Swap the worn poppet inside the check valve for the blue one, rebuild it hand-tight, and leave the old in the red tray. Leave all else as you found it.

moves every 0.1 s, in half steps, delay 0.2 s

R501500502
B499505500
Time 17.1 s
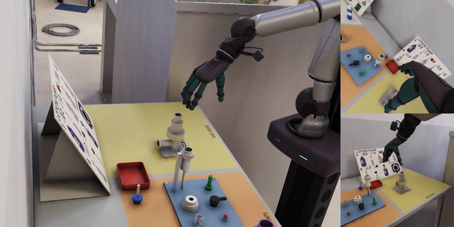C528 R543644541500600500418500442096t515488623i521606624m504606625r487607622l472604602e644572589

B496518500
R504498499 B492533500
B488545500
B487549500
B489545500
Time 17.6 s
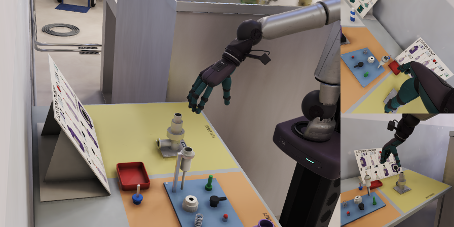C528 R550644535500600500418500442096t515488623i521606624m504606625r487607622l472604602e649572585

B492533500
B496516500
hold
hold
hold
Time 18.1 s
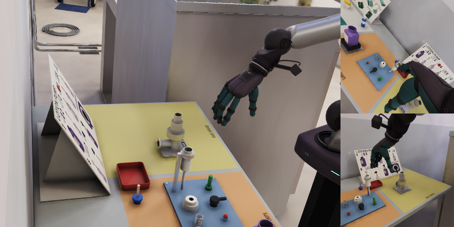C528 R564644522500600500418500442096t515488623i521606624m504606625r487607622l472604602e665572572

hold
hold
hold
hold
hold
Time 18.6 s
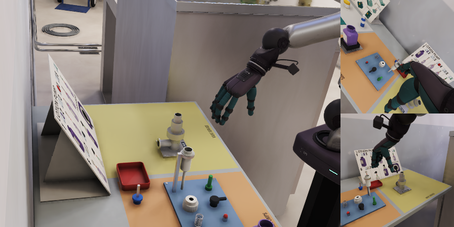C528 R563644523500600500418500442096t515488623i521606624m504606625r487607622l472604602e665572572

hold
Ri501500500m501500500r500484501l500495502
Ri502500500r500456492l502471507
Rm502500500r502437465l506442492
Ri502500500r503451448l507441464
Rr503477456l505465455
Rl501492466
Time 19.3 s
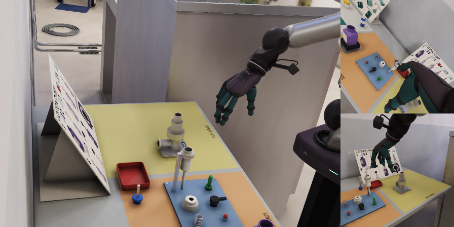C528 R563644523500600500418500442096t515488623i523605624m505606625r488551603l475560605e665572572

Rr500500495l500500486
R501500502500502500500t500503501i500496501m500496500r500500496l501500494
R496500507500518500500t500512501i500486501m500488500
R488500516500538500500m500488500
R477500527500558500500t500511500i500496500m500489500
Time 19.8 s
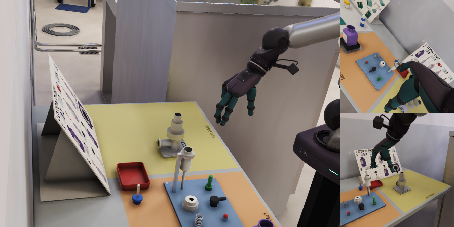C528 R563644523500600500418500443096t515489623i524603625m506604625r490540568l479539561e665572572

R467502536500570500500t500504500i500498500m500495500
R455504548501578502500t500506501i500496500m500497500r500500499
R447508557501582502500t500501500i500497500
R441512563499586502500
R439514565499588502500
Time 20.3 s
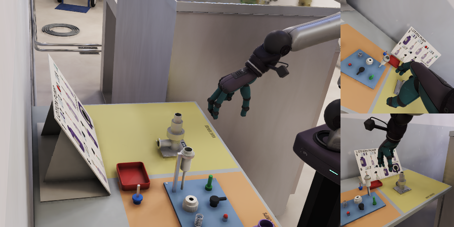C528 R558644529501600500402501480073t515503625i524590626m506591625r490540566l479539560e663572573

R438516567501590502500
R438518567501592502500
R438522567502592501500
R440524567502592501500e389528505
R441526564502592501500e387534499
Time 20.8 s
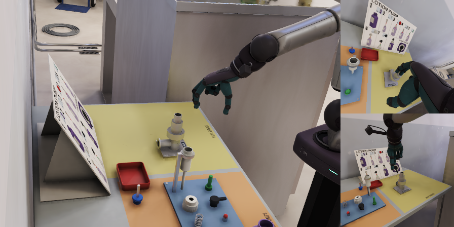C528 R547647540501600499405501532074t515502624i524591626m506591625r491540566l479539560e649573577

R441526564502592501500e388540494
R443526564501590502500e390546487
R443528564500588500500
R450526558500586500500
R457524552502582499500
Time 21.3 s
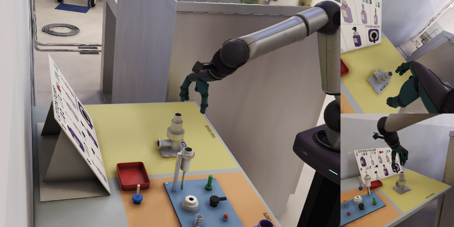C528 R535652553500600500442500581074t515502624i524591626m506591625r490540566l479539560e628580576

R467520538502578499500
R477516529502574499500
R487510518500556500500
hold
R499502504500514500500
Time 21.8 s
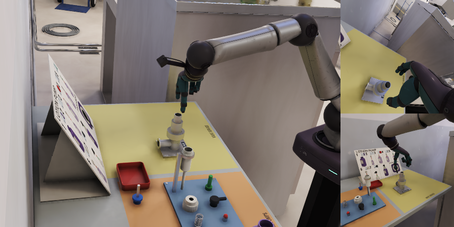C528 R526657563500600500498500600074t515502624i524591626m506591625r490540566l479539560e610590572

hold
hold
hold
hold
hold
hold
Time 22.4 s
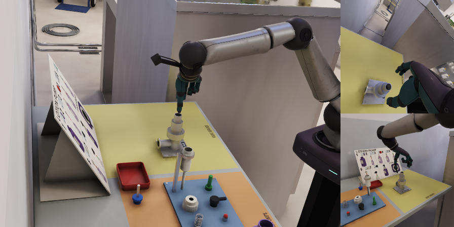C528 R526658563500600500508500600074t515502624i524591626m506591625r490540566l479539560e607593571

R502496501
hold
hold
R502498501
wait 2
R499518498500510500500t500502500e484514501
R499538496500520500500t500511500i500496500m500495499r500501499l500500499e472526497
R496572495500524500500t500503500i500497500m500497500r499500500l499500500e462536496
R499596496500520500500t500511500i500495500m500494500r500500499l500500499e462538496
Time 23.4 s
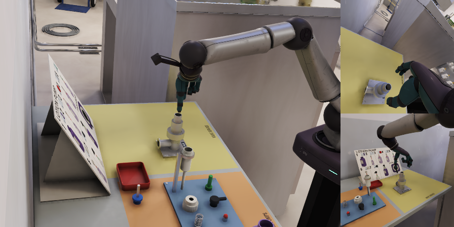C528 R526658563500600500509500600073t515503624i524591626m506591625r490540566l479539560e606593571

R499612498500514500500t500497500i500499500m500500501r500500501l500500501e464536498
R502614499e468534499
R502596501i500501500e475528499
R504574501t500506500i500495500m500494500e482522501
R502544501t500512500i500489500m500488500
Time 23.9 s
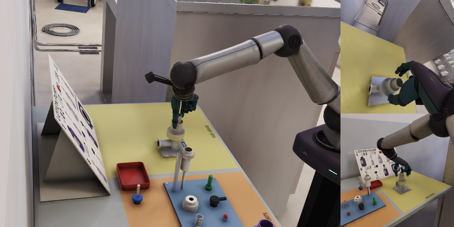C528 R525673563500600500521500598062t515510624i524587626m506587625r490540566l479539559e599600570

Rt500512500i500489500m500488500
Rt500503500i500500499m500499499
Rt501520497i499494499m500493497r500500498l500500498
Rt503537491i498486498m500485495r500500497
R502502501500498500500t504545486i498480497m500480494l501500497
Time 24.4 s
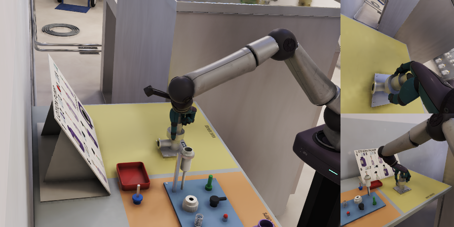C528 R525684563500600500522500598054t515512625i524580626m506580626r490540566l479539560e597603570

R502500501500488500500t504543486r500500497l501501497
R502500501500474500500t505545484i498476495m500476493r500500497
R501500504500450500500t504545484l501500498
R501500504500426500500t502543485r500500497l500500498
R499500502500396500500t499541487i498478496m500479495l500500498e559442539
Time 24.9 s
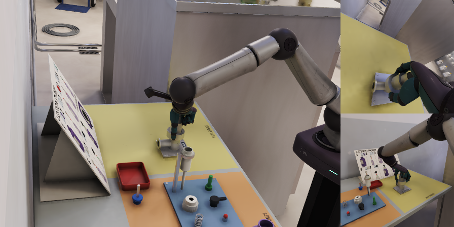C528 R525685562500600500519500598051t516515624i524581625m506581625r490540563l479540556e598602571

R499500502500374500500t498538489i498481497m501482496r500500497l500500498
R499500502501358502500t497535490i499483497m501484496r499501497l500501498
R501500502501352502500t499532492i499485498m501485496l500501498e583444574
R502500501501348502500t501530493i499487498m501486497
R502500501500350500500t502528494i499489498m500487497r500501499l500501499
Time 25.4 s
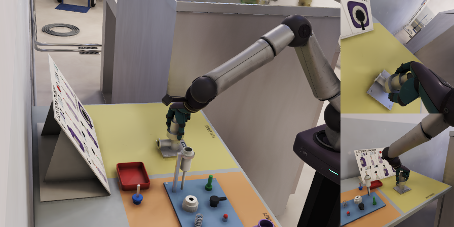C528 R525685563500600500453501589051t515514624i524579625m506579625r490540558l479540553e609591577

R504502501500358500500i499490499m500488498r500502499l500501499e546498610
R502502501501368502500t502529494i498489499m500487497
R502502501499376502500t502534492i498486498m500485497e507562662
R501502502499382502500t503537490i498483497m500482495
R501500502499384502500t503540489i498481497m500481495e480644693
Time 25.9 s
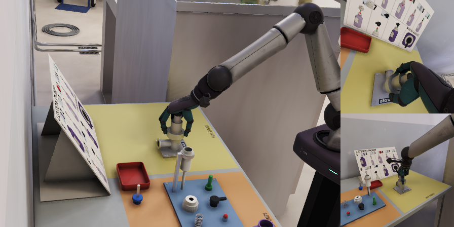C528 R525685562502600500401502512051t515514624i524580625m506580625r490542556l478542551e620587596

R499500502497380503500
R499498504496376501500t503539489i498482497
R499498504496368501500i498483497
R499500502498360501500t503538490m500483496
R501500502498354501500t502537490i498484497m500484496e405648488
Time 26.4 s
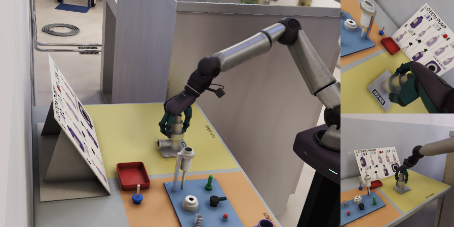C528 R525685562501600501417501444051t515513624i524579625m505579625r490543556l478542551e616612629

R501500502498350501500t501536491i498484498
R501500502498368499500t500519497i499492499m500492498
R501500502498406499500t499500500i500499500m500499500
R502500499498444499500t499497500i500501500m500502500
Rt498495500i500503500m500504500
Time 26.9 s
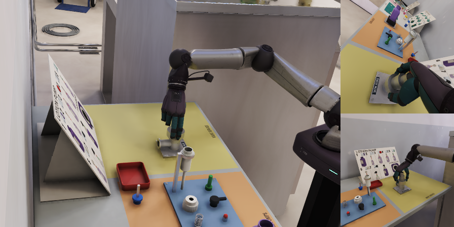C528 R525684563500600501504501400051t517514624i524580625m505579625r490543556l478542551e600639628

R502500501t498493500i500506500m500506500r500499502l500499501
Rt498495500i500506500m501506500r500497503l500500503
Rt499499500i500502500m501501500r500498506l500499503
Rt499502500i500499500l501498506
Rr500500503
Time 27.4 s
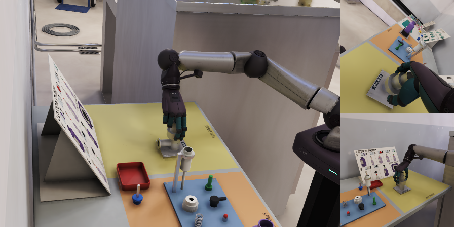C528 R525685563500600500528499404065t516506624i524586625m505586625r490541558l478541552e594641623

Rt500502500i500498500r500500502l500500503
Rr500500502l500500502
R503498497r500500502
Rr500500502
Rr500500502l501500501
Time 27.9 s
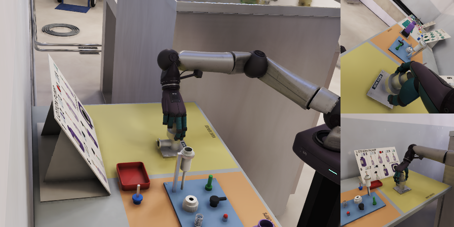C528 R525685563500600500528500404061t515509624i524585625m506585625r490540564l478540558e594641622

hold
hold
R504498501500550500500e537488543
R504498501500600500500
R505496503500638500500e606428586
R506496500499652502500e609392561
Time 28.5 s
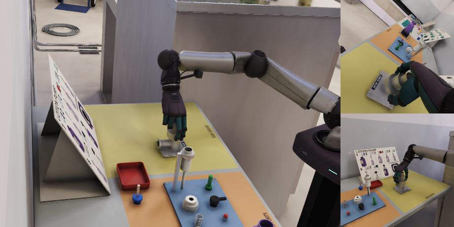C528 R525685562500600500524500403061t515509624i524584625m506585625r490540566l479539560e595641623

R506498498499648502500
R505500496497642503500
R506500498497632503500e568312410
R506500498497626503500
R504498501499622502500e541330322
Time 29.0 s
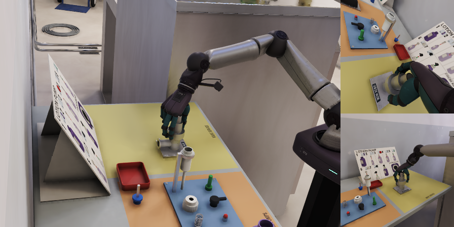C528 R525685563501600502435502424061t515509624i524584625m506585625r490540566l479539560e614620632

R502496501499622504500
R502490501499622504500e516402315
R501486502502624506500e501440342
R499486502502634506500e477476369
R499490502503648503500r500500501e451506387
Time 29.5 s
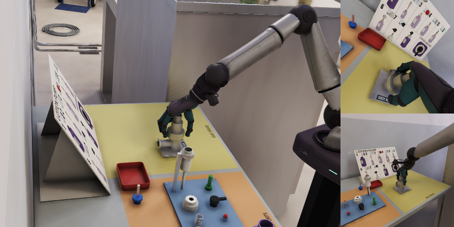C528 R526686562503600500401503488061t515509624i524584625m506585625r490540566l479539560e620589601

R499492502503660503500e428532400
R500494500503666503500t500503500i500496500m500497500e412554411
R502494499504668501500t500505500i500495500m500495500
R506496498504664499500i500495500r500500499
R505498496504632499500t500502500i500499500m500499500
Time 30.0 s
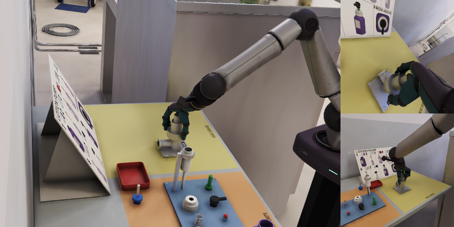C528 R525685563500600498441502581060t515509624i524584625m506584625r490540567l479539560e612590580

R505498496504584499500t501515499i499494500m500495499r500500498l500500499e447556467
R505498496502506499500t503530494i498486498m500488497r500500497l500500497
R504498499502432499500t504540489i498479496m499481495
R504496501502378499500t503535491i498480496m499482495r500500497e569432547
R502496501502350499500t502532493m500482496r500500497l501501498
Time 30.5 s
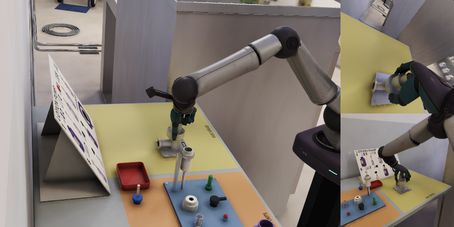C528 R525685562499600500514500599053t514513624i524581625m506581625r490540565l479540558e599601570

R502496501500338500500t501527495i498484498m501486498l501501498
R504498499500334500500t500521497i499488499m501490499r500500497l501501498e590444583
R504498499500342500500t500515498i499492499m501493499r500500497l500500498
R506498498501354502500t500511499i499494500m500495499l500500498
R506500498501366502500t499508499i499495499m500496499r500501497l500500498e535510617
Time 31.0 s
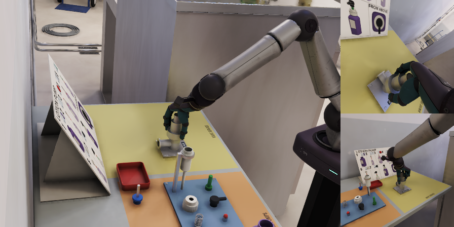C528 R525684563501600499429501571052t515513625i524579625m506579625r490540561l479541555e614588581

R504500499501374502500t499507499m500496499
R504500499499378502500t499511499i499491499m500493499l500501499e498586682
R502498501499378502500t500517498i499488499m500489498r499502499
R501496502497376503500t501523496i499485498m500487497l500501499
R501494504496374501500i499486498
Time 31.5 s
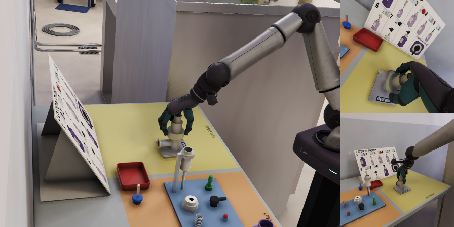C528 R526685562502600501401502487053t514513624i524581625m506581625r490541557l479541552e621590604

R501494504496366501500t502522497i499488499r500501499e439702615
R501494504496356499500t502521497m501490498
R501496502496346499500t501520497i498489499
R502496501496340499500t500518498i498490499m500492499e387628447
R502496501496362499500t499508499i499495499m500496499
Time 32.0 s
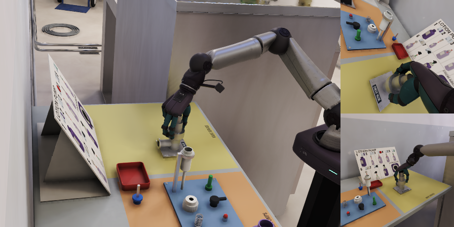C528 R526684562500600502438502422052t515513624i524579625m506580625r490543556l478542551e612624633

R502496501496402499500t499500500i501500500m499500500
R502496499498476499500t499498500i500502500m500502500
R502496499499554498500t499496500i500504500m500504500e538484537
R504498501499614498500t499497500
R504498501498644501500m500502500
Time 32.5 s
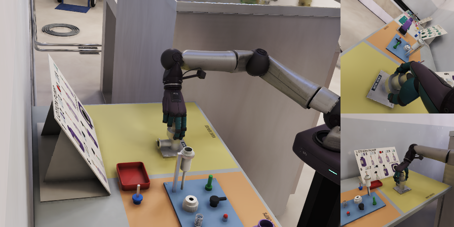C528 R525684562499600500521500402055t516511625i525581626m506581625r490543556l478542551e596640625

R506498498498650501500r500499502l500499501
R506498498497644503500r500498506l500500503e591340484
R506500498497636503500t500501500i499500500r500499505l500499504
R504502499497628503500r500499503l500499503
R504500499497624503500m500501500r500500502l501497504
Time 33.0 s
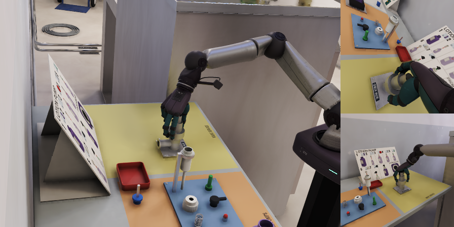C528 R525684563501600502441502419061t515508625i525584625m506584625r490542558l478541552e613622633

R502498499499622502500r500500502l501498503e533348308
R502492501499622504500r500500503l501499503
R501488502499624504500r500500504e506428332
R499486502502630506500r500499504e489462358
R499488502502644506500r500499504l500500501e462494382
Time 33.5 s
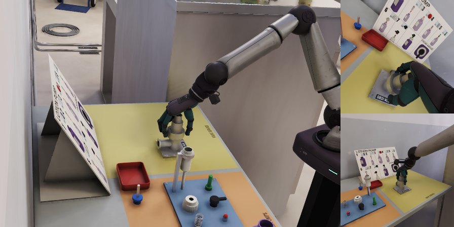C528 R526686562503600500401503490061t515509625i524584625m506585625r490541563l479539558e620590604

R499490502503656503500e439522395
R498492501503664503500r500500499e419544406
R502494499504666501500e405566415
R503496497504668501500
R505498496504648499500t500505500i500495500m500495500
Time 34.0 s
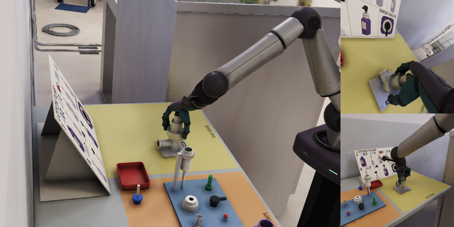C528 R525684563501600498426502568061t515509625i524584625m506585625r490540568l478539559e614588581

R505498496504606499500t499500500
R505498496503562497500t500499500i500495500m500495500
Rt500506500i500498500
Rt502525497i499489499m500490498r500500498l501501498
R501498498500504500500t503541490i498481497m500483495r500500497
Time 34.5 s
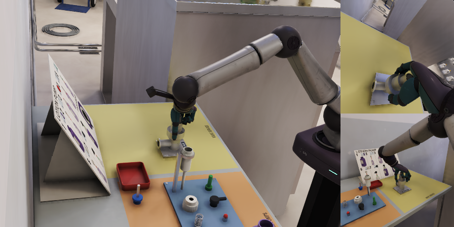C528 R525684563500600500516500599056t515510625i524581626m506581625r490540566l478539559e599601569

Rt504542488i498478496m500480494l501501497
R502498501t503538489m500479494r500500497
Rt503532492i498482497m500483496r500500497l500500498
R502498501500478500500t502523495i498486498m500487497l500500498e510488512
R502498501500432500500t502515498i499490499m500491499r500500497l500500498
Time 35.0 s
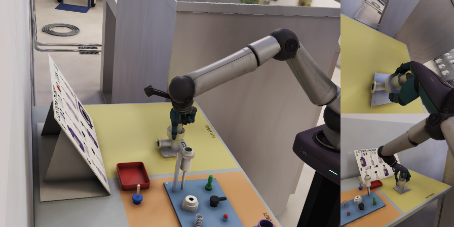C528 R526684562500600500521500598051t515514625i524581626m506580625r490540562l479540556e598602569

R502498501500384500500t501511499i499492499m500493499l500501498
R502498499500354500500t501509499i499494499m500495499r500501497l500501498e587422558
R502498499500340500500t501507499i499495499m500496499l500501498
R503498497500336500500t501509499i500495500m500496499
R503498497501340502500t501515499i500493500m500494499r500501499e585454586
